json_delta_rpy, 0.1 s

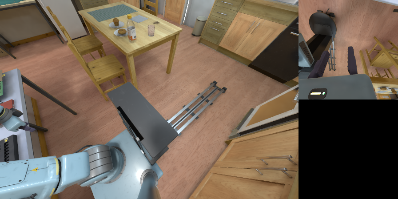R 280 -390 1036, 1 1 -100, 37 -93 -1, 50. Base. Head -129 57. Camera -103 130 1526, -34 -42 -84, -78 63 0

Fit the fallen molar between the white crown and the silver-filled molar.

{"arm": {"position": {"x": 8.9, "y": 17.5, "z": 1.6}, "rotation": {"roll": 0.0, "pitch": 0.0, "yaw": 7.3}}}
